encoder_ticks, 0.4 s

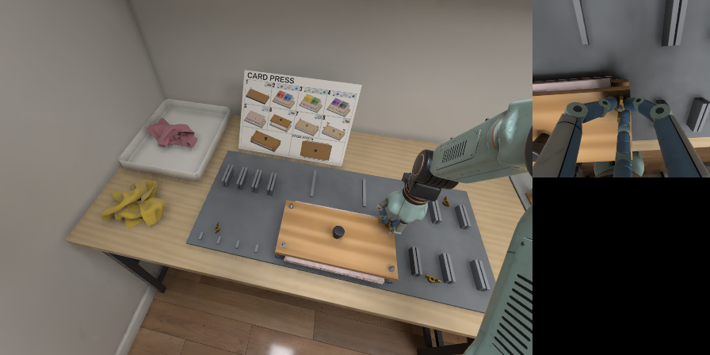R joints 6 33 109 1 32 117, 458 -51 81, 0 0 -100, -56 -83 0, 10, tips 0 -15 146, 10 6 146, -7 9 147. Torso joints 293. Base. Camera 44 226 738, 60 14 -79, 23 -97 0
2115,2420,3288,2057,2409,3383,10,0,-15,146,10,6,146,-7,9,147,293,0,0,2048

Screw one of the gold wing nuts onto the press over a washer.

2112,2421,3287,2060,2412,3939,1,0,-5,142,-3,-1,139,3,-9,137,293,0,0,2048
